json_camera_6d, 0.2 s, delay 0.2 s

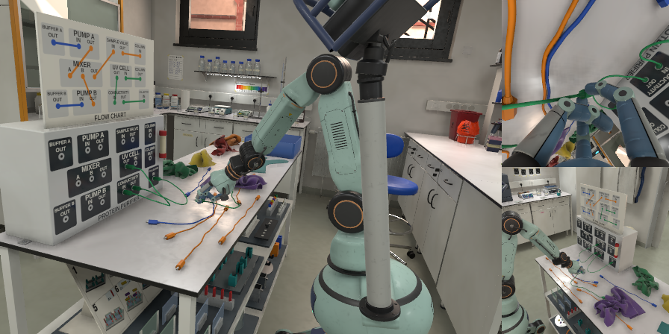R -173 117 1152, -70 62 35, -65 -76 1, 19, tips 0 29 102, 12 1 143, -12 0 142. Base. Camera 455, 8 -96 -25
{"arm": {"position": [-0.173, 0.117, 1.152], "rotation": [-0.274, 0.222, -0.936, -0.654, -0.756, 0.012], "gripper": 0.019, "thumb": [0.000, 0.029, 0.102], "index": [0.012, 0.001, 0.143], "middle": [-0.012, 0.000, 0.142]}, "base": [0.000, 0.000, 0.000]}

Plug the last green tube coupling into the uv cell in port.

{"arm": {"position": [-0.148, 0.087, 1.087], "rotation": [-0.274, 0.221, -0.936, -0.656, -0.755, 0.013], "gripper": 0.004, "thumb": [0.000, 0.028, 0.102], "index": [-0.007, -0.003, 0.131], "middle": [0.008, -0.003, 0.131]}, "base": [0.000, 0.000, 0.000]}
